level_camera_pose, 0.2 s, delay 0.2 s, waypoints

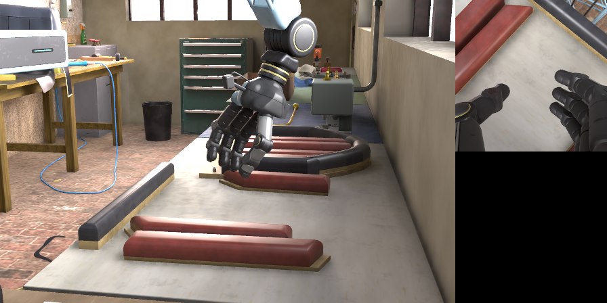R 15 280 1168, -40 89 -19, -45 -1 89, 69, tips 0 -47 176, 30 45 178, 0 45 178, -30 45 178. Camera 394, 0 22 98, 100 0 0
R504570542460589481455499589069t500500500i500500500m500500500r500500500

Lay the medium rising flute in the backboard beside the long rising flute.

R503571526473596496479499598069t500499499m500501500r500501499
